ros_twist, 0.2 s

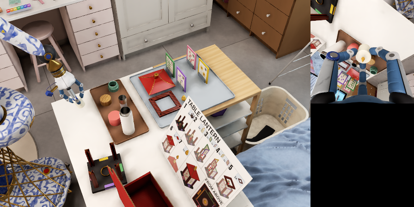R 468 103 188, 30 -11 -95, -47 85 -24, 32, tips 0 -21 146, 23 15 147, -20 13 146. Base. Camera 931 -777 1195, -8 65 -75, 100 8 -4

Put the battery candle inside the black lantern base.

twist: {linear: {x: 0.078, y: -0.132, z: -0.001}, angular: {x: 0.02, y: -0.03, z: -0.40}}
gripper: {position: 0.017}
thumb: {thumb_x: 0.000, thumb_y: -0.007, thumb_z: 0.003}
index: {index_x: 0.000, index_y: 0.000, index_z: 0.000}
middle: {middle_x: 0.000, middle_y: 0.000, middle_z: 0.000}
cmd_vel: {linear: {x: 0.000, y: 0.000}, angular: {z: 0.00}}
